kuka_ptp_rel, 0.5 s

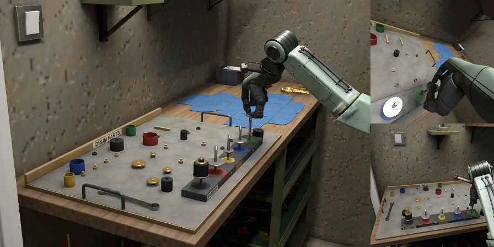R joints -8 -9 135 -27 -98 37, 459 -28 108, 0 0 -100, 76 -64 0, 15, tips 23 32 129, 23 79 131, 8 54 75, -14 52 67. Torso joints 711. Base. Camera -164 1154 514, 57 -76 -31, -80 -60 1

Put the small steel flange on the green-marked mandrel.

PTP_REL {A1 -0.09, A2 -2.31, A3 -3.58, A4 0.43, A5 5.39, A6 2.32}
GRIP(0.0)
